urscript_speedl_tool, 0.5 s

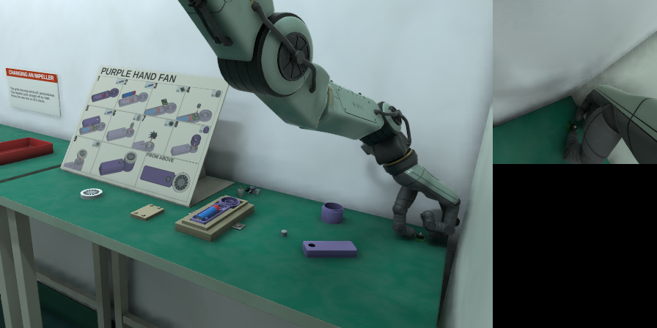R 381 367 717, -1 99 -14, 100 0 -6, 14, tips 22 33 129, 23 79 130, 8 53 90, -13 48 80. Camera 368, 2 30 95, 100 -5 0

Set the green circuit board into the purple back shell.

speedl(in_tool([0.001, 0.001, 0.005, 0.00, 0.00, 0.00]), a=5)
rq_move(239)
set_thumb([0.000, 0.010, 0.000])
set_index([0.003, -0.010, 0.000])
set_middle([0.000, 0.000, 0.000])
set_ring([0.000, 0.000, 0.000])
